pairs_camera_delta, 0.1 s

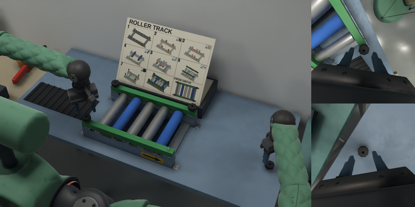R 456 215 1588, 1 72 70, -90 31 -31, 52. L -283 29 1652, 1 72 70, -93 26 -25, 52. Base. Camera 1322, -1 -72 -69

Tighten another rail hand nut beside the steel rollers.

R: position x=+0 y=+0 z=+0 | L: position x=+0 y=+0 z=+0 rotation rx=+0.0 ry=+0.0 rz=+0.1 | base forward=+0 left=+0 turn_left=+0.0
